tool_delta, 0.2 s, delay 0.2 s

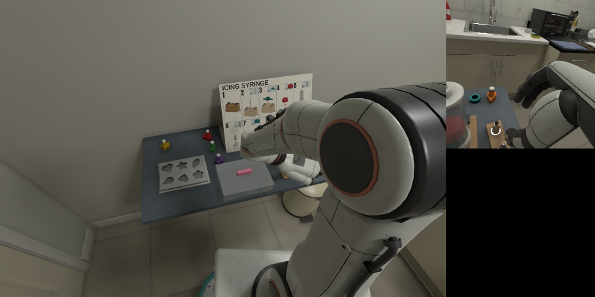R 303 625 441, 32 88 35, 91 -18 -37, 54, tips 21 29 177, 34 104 178, 9 104 177, -14 57 94, -30 55 85. Base. Head 2 50. Camera 719, 0 76 65, 100 0 0

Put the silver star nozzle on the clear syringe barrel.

R519487533501494499480t500511500i500490500m500491500r500500500l500500500
